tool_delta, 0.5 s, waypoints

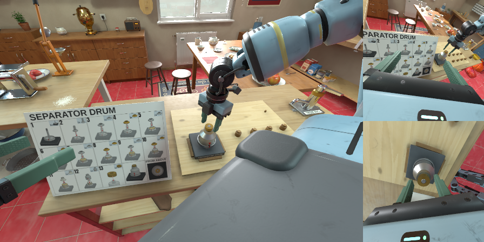R 111 383 380, -2 100 -1, 63 1 -77, 52. L -240 198 135, 32 38 87, 95 -12 -29, 110. Base. Head -38 44. Camera 534, 0 69 72, 100 0 0

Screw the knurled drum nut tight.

R481537420500500500500 L501500500500500500500 B500500500 E501500
